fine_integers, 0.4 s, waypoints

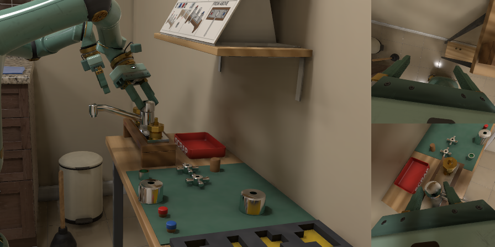R 551 -47 136, 41 -53 -74, -79 -62 1, 51. L 473 309 119, 34 -1 -94, 0 -100 0, 110. Base. Camera 298 -1183 385, 30 92 -25, 95 -30 4
55085,-4677,13564,23996,-11589,9209,5087,47324,30897,11933,30889,-53,5442,11000,0,0,0

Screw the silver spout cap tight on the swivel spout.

54937,-4944,13570,29484,753,11215,5087,47335,30870,11952,30909,-56,5450,11000,-5,-2,1
